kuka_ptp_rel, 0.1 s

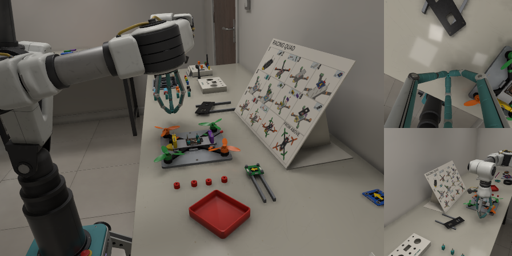R joints 109 10 -90 92 -82 91 -8, 473 119 52, 0 0 -100, 1 -100 0, 5, tips 0 -8 199, 8 4 199, -7 5 200. Torso joints 212. Base. Camera 468 -859 428, 7 90 -42, 99 -11 -8

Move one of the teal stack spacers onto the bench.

PTP_REL {A1 -0.58, A2 -0.01, A3 -0.45, A4 0.15, A5 -0.61, A6 -0.54, A7 0.13}
GRIP(0.0)
